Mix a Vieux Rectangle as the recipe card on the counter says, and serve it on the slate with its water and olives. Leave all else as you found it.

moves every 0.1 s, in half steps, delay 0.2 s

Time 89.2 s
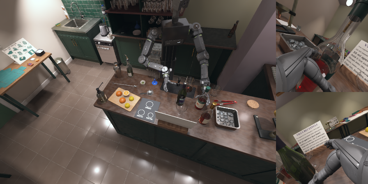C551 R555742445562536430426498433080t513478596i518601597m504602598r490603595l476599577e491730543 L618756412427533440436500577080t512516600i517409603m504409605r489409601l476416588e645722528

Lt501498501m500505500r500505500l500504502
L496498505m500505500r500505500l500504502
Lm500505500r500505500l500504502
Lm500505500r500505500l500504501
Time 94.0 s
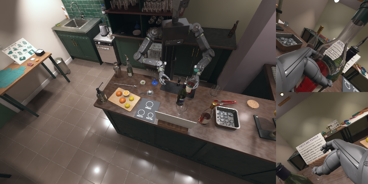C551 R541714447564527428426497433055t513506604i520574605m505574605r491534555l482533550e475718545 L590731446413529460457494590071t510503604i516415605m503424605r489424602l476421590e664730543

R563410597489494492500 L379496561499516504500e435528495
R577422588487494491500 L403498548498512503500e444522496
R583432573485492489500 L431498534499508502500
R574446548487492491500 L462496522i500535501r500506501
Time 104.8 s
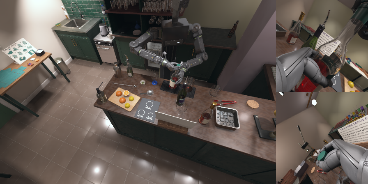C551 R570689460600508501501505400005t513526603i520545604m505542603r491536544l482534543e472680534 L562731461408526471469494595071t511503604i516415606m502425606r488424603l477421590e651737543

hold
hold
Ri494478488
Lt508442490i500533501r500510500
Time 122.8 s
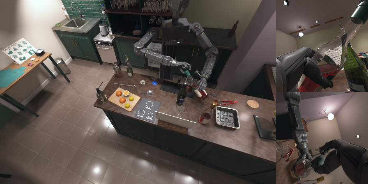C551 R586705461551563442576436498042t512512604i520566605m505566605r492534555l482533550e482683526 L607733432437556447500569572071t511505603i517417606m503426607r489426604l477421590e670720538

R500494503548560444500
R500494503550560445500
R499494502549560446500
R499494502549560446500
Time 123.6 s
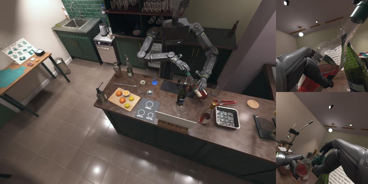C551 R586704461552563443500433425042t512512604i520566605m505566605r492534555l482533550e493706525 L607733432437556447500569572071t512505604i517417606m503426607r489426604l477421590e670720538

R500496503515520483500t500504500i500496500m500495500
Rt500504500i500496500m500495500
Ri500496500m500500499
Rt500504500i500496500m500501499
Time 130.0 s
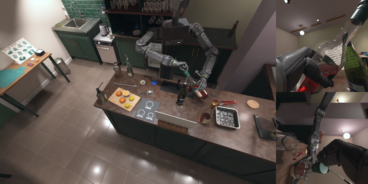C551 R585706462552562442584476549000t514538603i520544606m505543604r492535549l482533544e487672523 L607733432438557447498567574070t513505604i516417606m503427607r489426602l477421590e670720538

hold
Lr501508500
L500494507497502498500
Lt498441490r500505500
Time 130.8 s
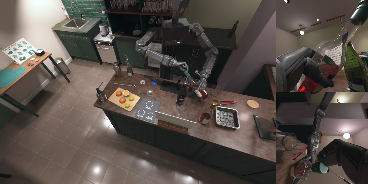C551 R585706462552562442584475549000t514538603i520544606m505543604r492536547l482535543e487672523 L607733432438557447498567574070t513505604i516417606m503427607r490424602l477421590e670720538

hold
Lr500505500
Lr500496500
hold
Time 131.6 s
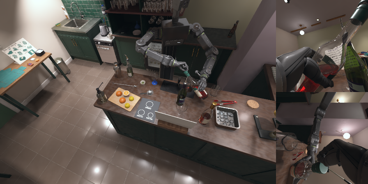C551 R585706462552562442584475549000t514538603i520544606m505543604r492536547l482535543e487672523 L607733432438557447498567574070t513505604i516417606m503427607r490423603l477421590e670720538

Li502532500r500496499
hold
hold
Lt497441490r500503500
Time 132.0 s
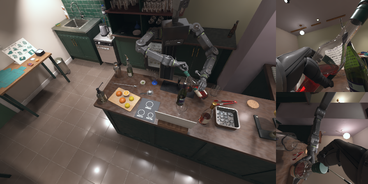C551 R585706462552562442584475549000t514538603i520544606m505543604r492536547l482535543e487672523 L607733432438557447498567574070t513505604i517417606m503427607r489424602l477421590e670720538

Lr500506500
Lr500504500
Lr500497500
hold
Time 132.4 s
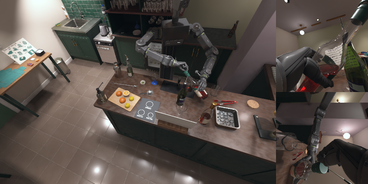C551 R585706462552562442584475549000t514538603i520544606m505543604r492536547l482535543e487672523 L607733432438557447498567575070t512505604i517417606m503427607r489425602l477421590e670720538

hold
Li501531501r500504500
Li501531501r500508500
Lr500504500
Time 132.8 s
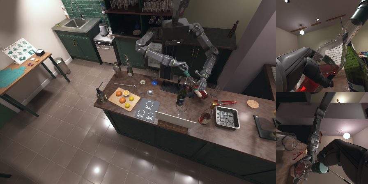C551 R585706462552562442584475549000t514538603i520544606m505543604r492536547l482535543e487672523 L607733432438557447498567575070t512505604i517417606m503427607r489422602l477421590e670720538

Lt498441490r500497500
hold
hold
Li500531501m501517497r500503500
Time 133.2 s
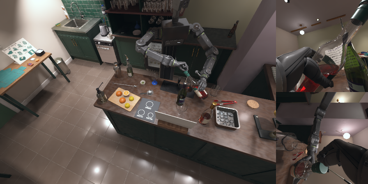C551 R585706462552562442584475549000t514538603i520544606m505543604r492536547l482535543e487672523 L607733432438557447498567575070t512505604i518417606m503427607r489424602l477421590e670720538

Li500531501r500507500
Li500531501r500504500
Lm501518496r500497500
hold
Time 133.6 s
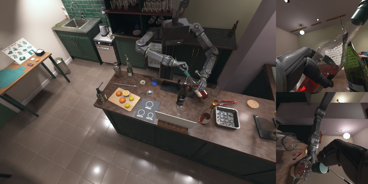C551 R585706462552562442584475549000t514538603i520544606m505543604r492536547l482535543e487672523 L607733432438557447498567575070t512505604i517417606m503427607r489426602l477421590e670720538

hold
Li501531501m501517497r500504500
R496492509t499503498i499496498m500500499l500500501 Li501531501r500508500
R489488515t498490501i501509500m500512501r500500501l501499502 Li501531501r500504500
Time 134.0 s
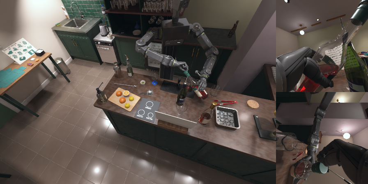C551 R585706462552562442584475549000t514538603i520544606m505543604r492536547l482535543e487672523 L607733432438557447498567575070t512505604i517417606m503427607r489423602l477421590e670720538

R484484523t498475502i502520501m501523502r500498506l500499504 Lt499441490m501518496r500497500
R481480523t498472502i500524500m500525501r500499504l500499506
R483474517t497472500i499518499l500499505
R483472503501500498500t496477499r500500502 Li500531501r500504500
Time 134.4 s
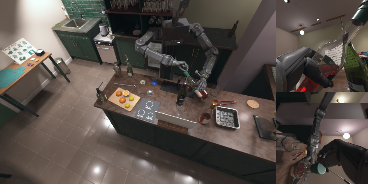C551 R583705464552562442584475549017t516527604i521556607m506558606r492534551l482534546e485671524 L607733432438557447498567574070t512505604i518417606m503426607r489424602l477421590e670720538

R481474486510496493500t499493499 Lr501509500
R477478471519498484500t500502500 Lt506442491i498531501r500507500
R479486475533516472500r500500502 L499494504498502499500t507442491r500503500
R488494486544536460500
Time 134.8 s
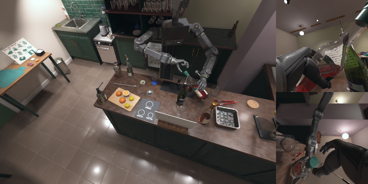C551 R580701463554563444583472549052t512504604i520569605m506570605r492534553l482533550e484671525 L607733432437557447499568574070t506504603i519417606m505426607r490424602l477421590e670720538

R494496501558558448500 L501492506t508442491r500501500
R498496506566572439500
R497498508573580434500 Lt508442491i498531501r500502500
R498500506575584434500
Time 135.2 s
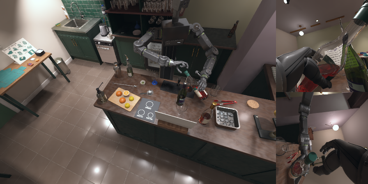C551 R579700460558563449580443520048t513508604i520569605m505570605r492534555l482533550e479678527 L607733432437557447499568573070t508505603i519417606m505426607r489423602l477421590e670720538

R496502505577584432500 L499494504t508441490
R498502503577584432500e519596504 Lr500500501
R496500505577584432500
R498498506575582434500 Lt506441490r500501500
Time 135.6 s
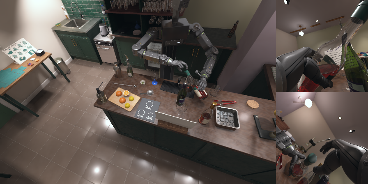C551 R579700460558563448547422457048t513509604i520569605m505570605r492534555l482533550e478693530 L607733432437557447499568573070t512505604i517417606m505426607r489424602l477421590e670720538

R500498507564572443500 Li500530501m499517497r501507499
R500498507550558455500e555532476
R501498506530536472500 Lm499518496r500497500
hold
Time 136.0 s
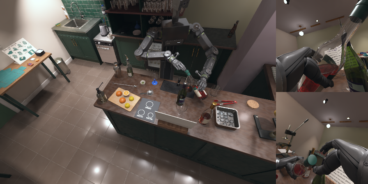C551 R578700460558563449492442419048t513509604i520569605m505570605r492534555l482533550e486703527 L607733432437557447499568573070t513505604i516417606m504426607r490426602l477421590e670720538

hold
Lm500517497r500507500
R496496505
Lt503441491i501530501r500505500
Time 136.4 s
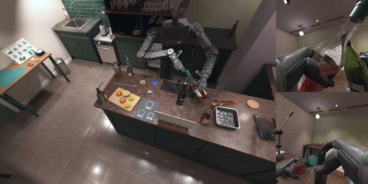C551 R579700460558563448477451416048t513509604i520569605m505570605r492534555l482533550e488703526 L607733432437557447499568573070t514505604i516417606m503427607r489423602l477421590e670720538

Lt503441490i501531501r500496500
hold
R499498504
Li500530501r501508500
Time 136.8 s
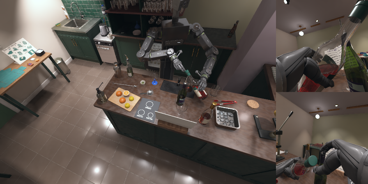C551 R578700460558563448477451416048t513509604i520569605m505570605r492534555l482533550e488703526 L607733432437557447499568573070t513505604i516417606m503427607r489424603l477421590e670720538

hold
hold
R506502505499504502500 Li501531501m500518496r499495499
R516506505498506506500
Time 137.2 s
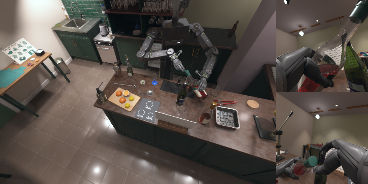C551 R579700460558563448478451416048t513509604i520569605m505570605r492534555l482533550e488703526 L607733432437557447499568573070t513505604i516417606m503427607r490426603l477421590e670720538

R525512503497508508500 Lt503441490r499497500
R528516498t500503500i500498500m500498500 Li501530501m500517496r501507500
R525518493498504503500t500505500i500495500m500495500 Lr501509500
R519518491t500505500 Li500530501r501506500
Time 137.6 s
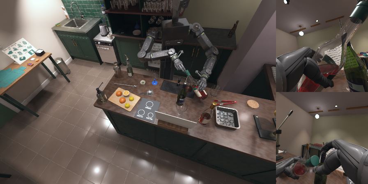C551 R581702460554564446476449417048t513509604i520569605m505570605r492534555l482533550e493704524 L607733432437557447499568573070t512505604i517417606m503426607r489422602l477421590e670720538

R509512494t500505500i500495500m500495500 Lm500518496r499496500
R503504500t500504500i500495500m500495500
Rt500504500i500495500m500495500
Ri500495500m500495500 Lm500517496r501509500
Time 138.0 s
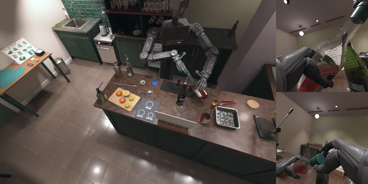C551 R585705458553565445476449418037t513514604i520564605m505564605r492534555l482533550e496706523 L607733432437557447499568573070t512505604i517417606m503426607r489424602l477421590e670720538

Rt500499500i500495500m500495500
Rt500498500i500495500m500495500 Lr501505500
Ri500495500m500495500 Li501531501m500518496r500495500
Ri500497500m500495500
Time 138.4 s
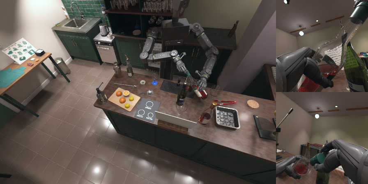C551 R585705458553564445476449418030t513515604i520558605m505558605r492534555l482533550e496706523 L607733432437557447499568574070t512505604i516417606m503426607r490426602l477421590e670720538

Ri500501500m500495500 Lt505441490i500530501r499501500
Rt500503500i500499500m500500499 Li500530501m500517496r500508500
Rt500508499i500496499m500499499
Rt501513498i499494498m500497498r500500497l501500498 Li500530501m500518496r500499500
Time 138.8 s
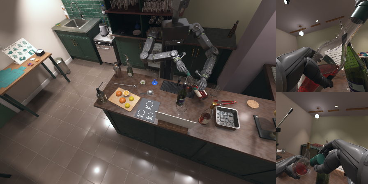C551 R585705458553564445476449418029t513513604i520556605m505554606r492534555l482533550e496706523 L607733432437557447499568573070t511505604i517417606m503426607r489423602l477421590e670720538

Rt500510499i499495499 Li500530501r500496500
Ri499495499m500495499
Rr500500498l500500498 Li500530501m500517497r501507500
Rr500500498
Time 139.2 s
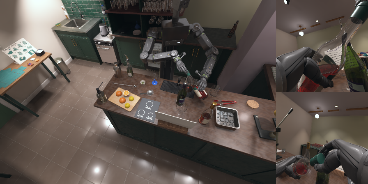C551 R585705458553564445476449418026t513516604i520555605m506555605r492534553l483533548e496706523 L607733432437557447499568573070t512505604i517417606m503426607r489423603l477421590e670720538

Rr500500498l500500498
Li500530501m500518496r499496500
Rr500500498l500501498
Lt506441490i500530501r500501500
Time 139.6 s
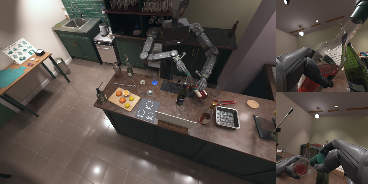C551 R585705458553564445476449418026t513515605i520555606m506554605r492534550l482533546e496706523 L607733432437557447499568573070t512505604i517417606m503426607r490425603l477421590e670720538

Lt505441490m500517496r501508500
Rr499501499l500501499
Lt506441490i500530501m500518496r500501500
Li500530501r499497499
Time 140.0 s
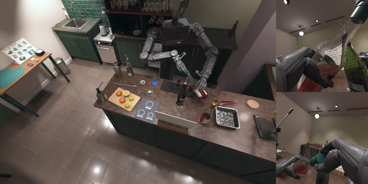C551 R585705458553564445476449418026t513515605i520554606m506554605r492534549l482534544e496706523 L607733432437557447499568573070t512505604i517417606m503426607r489425603l477421590e670720538

hold
Rt501509499r500501499 Lr500502500
hold
hold
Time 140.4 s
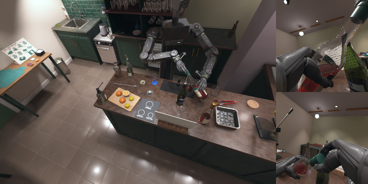C551 R585705458553564445476449418026t513515605i520554606m506554605r491535548l482535544e496706523 L607733432437557447499568573070t512505604i517417606m503426607r489423602l477421590e670720538

Lr500498500
hold
R499496504495496504500 Lr500501500
R502494501489488512500 Lt505441490m500517497r501506500
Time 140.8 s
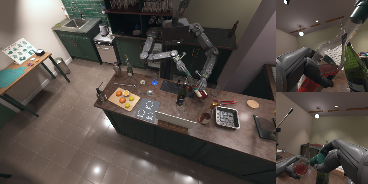C551 R585705458553564445476449418026t513515605i520555606m506554605r491536548l482535544e496706523 L607733432437557447499568573070t512505604i517417606m503426607r489424602l477421590e670720538

R502494501473468527500
R502494501453444548500e447458511 Lr500497500
R501496506436424565500
R500496507429414574500t499511498i500494498m499495498l500500499
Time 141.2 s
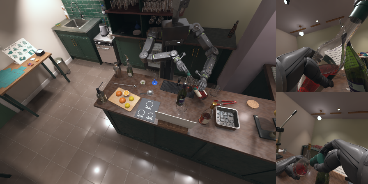C551 R585704457552565444490440421026t514515605i520555606m506554605r491536548l482535544e492703524 L607733432437557447499568573070t513505604i516417606m503426607r489425602l477421590e670720538

R499500509426410575500t499512497 Lr501508500
R499500509425410576500t499513497i499493498
R499500509425408576500m500495498 Lr500506500
R499500509426408578500 Li501530501m500518496r499495500
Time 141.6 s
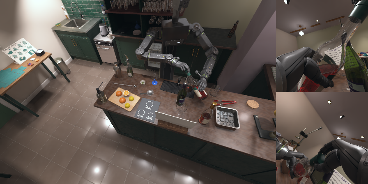C551 R586704458552564444550424459026t514516604i520554605m505554605r491536547l482535543e483690526 L607733432437557447499568573070t512505604i516417606m503426607r490425603l477421590e670720538

R496502509426408578500e540406475
R496502509426410578500e554424473 Lr500498500
R494502508425410579500e563436474 Li501529501m500517497r501508500
R494502508427410580500
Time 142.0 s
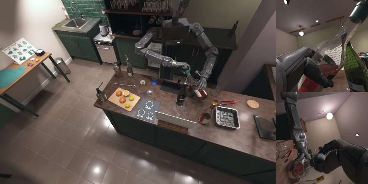C551 R586704459553563444584451525026t513516604i520554605m505554605r491536547l482535543e487674522 L607733432437556447499568573070t512505604i516417606m503426607r489422603l477421590e670720538

R495502506427410580500
R495500506425410579500 Li501530501m500518496r499496499
R494500505425410579500
R495498504425410579500 Lr499498500
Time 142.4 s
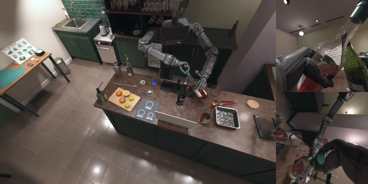C551 R585705459553564445566510574026t512516604i520554605m505554605r491536547l482535543e499664519 L607733432437557447499568573070t512505604i517417606m503426607r490425603l477421590e670720538

R495498504432418574500 Lt504441490i500529501m500517497r501505500
R495496504444432560500 Li500529501r501508500
R495496504459452542500 Li500529501r501504500
R496496505478474524500 Li500530501m500518496r499496500
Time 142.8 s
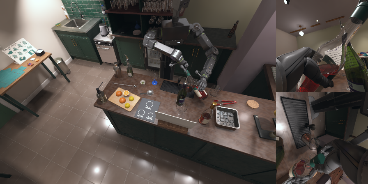C551 R584705459553564445509560579026t512516604i520554605m505554605r491536547l482535543e510654518 L607733432437557447499568573070t512505604i517417606m503426607r489425602l477421590e670720538

Rt500508499i499495499m500495498
hold
Li501529501m500517497r501509500
Rt501509499
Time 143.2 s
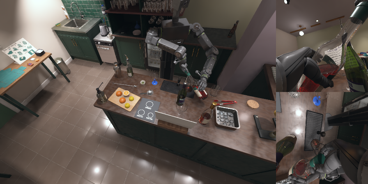C551 R584705459553565445488570571026t512516604i520554605m505554605r491536547l482535543e513652518 L607733432437557447499568574070t512505604i517417606m503426607r489422602l477421590e670720538

Lr501505500
Li500530501r500495500
hold
Lr499498500
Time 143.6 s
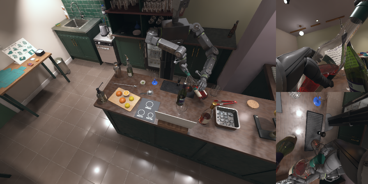C551 R584705459553565445488570571026t512515604i520554606m505554605r491536547l482535543e513652518 L607733432437557447499568574070t513505604i517417606m503426607r489425602l477421590e670720538

Li501529501r501508500
hold
R497498508 Lr501505500
Li500530501r499496500
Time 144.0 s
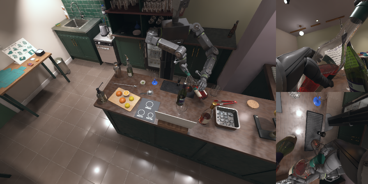C551 R584705459553565445488570571026t512515604i520554606m505554605r491536547l482535543e513652518 L607733432437557447499568574070t513505604i517417606m503426607r489425602l477421590e670720538

hold
R496498505 Li500529501r499500500
Lr501508500
hold
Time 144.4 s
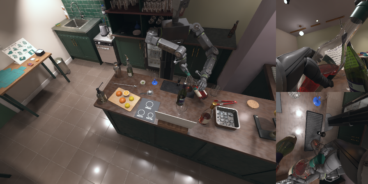C551 R584705459552565445488570571026t512515604i520554606m505554605r491536547l482535543e512652518 L607733432437557447499568573070t512505604i517417606m503426607r489422603l477421590e670720538

R495496506 Lr500499500
R494494508 Lm501518496r499496500
R492490511
R491488513 Lm500517497r501507500
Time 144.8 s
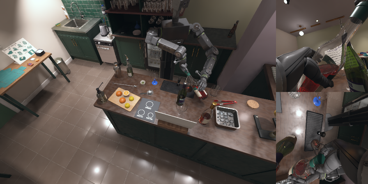C551 R584705459553565445488570571026t512515604i520554606m505554605r491536547l482535543e512652519 L607733432437557447499568573070t512505604i517417606m503426607r489425603l477421590e670720538

R491488513
R489488512
R489490512t502510499m500496499 Lm500518496r499496499
R492490511
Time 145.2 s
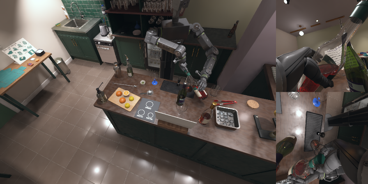C551 R583704461553565445488570571026t512515604i520554606m505554605r491536547l482535543e510651519 L607733432437557447499568573070t512505604i517417606m504426607r489426603l477421590e670720538

R493492510 Lr499498500
Lm500517497r501505500
Lr501508500
Lr501504500
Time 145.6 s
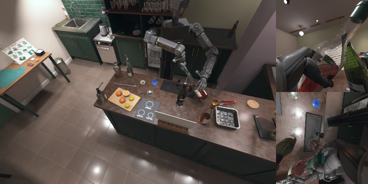C551 R582702461553565445488570571026t513515605i520554606m505554605r491536547l482535543e509650520 L607733432437557447499568573070t512505604i517417606m504426607r488423602l477421590e670720538

Lm500518496r500496500
hold
Lr499498500
Lm500517497r501509500
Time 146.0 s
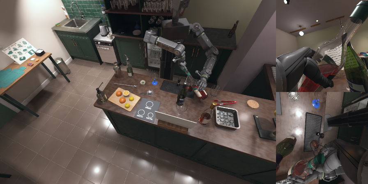C551 R582702462553565445488570571026t513515605i520554606m505554605r491536547l482535543e509650520 L607733432437557447499568573070t512505604i517417606m504426607r489423602l477421590e670720538

hold
Lm500517496r500502500
Li501529501m500518496r499495500
hold
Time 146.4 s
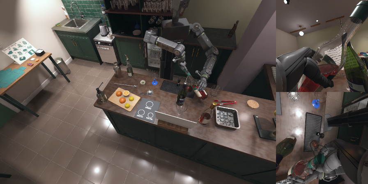C551 R582702462553565445488570571026t513515605i520554606m505554605r491536547l482535543e509650520 L607733432437557447499568573070t512505604i517417606m504426607r490426602l477421590e670720538

Lt504440490m500517497r501502500
Lr501508500
hold
Lt505440490m500518496r499498500
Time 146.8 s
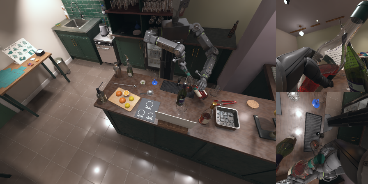C551 R582702461553565445488570571026t513515605i520554606m505554605r491536547l482535543e509650520 L607733432437557447499568573070t512505604i518417606m504426607r489424602l477421590e670720538

Lr499496500
Lr499498500
Lm499517497r501508500
R494494508
